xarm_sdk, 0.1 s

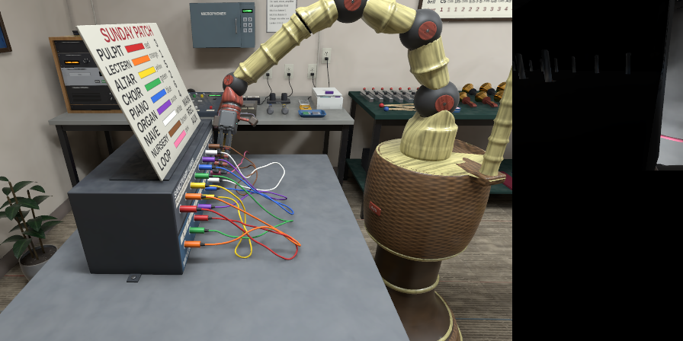R 721 -117 63, 31 43 -85, -27 -82 -51, 12. Base. Camera 897 823 494, -27 -87 -42, -95 30 -1
arm.set_servo_cartesian([721.4, -116.6, 63.2, -148.8, -7.9, -22.9])
arm.set_gripper_position(80)
base.move(0.0, 0.0, 0.0)

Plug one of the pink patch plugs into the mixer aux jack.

arm.set_servo_cartesian([722.9, -117.1, 63.4, -148.9, -8.2, -23.3])
arm.set_gripper_position(2)
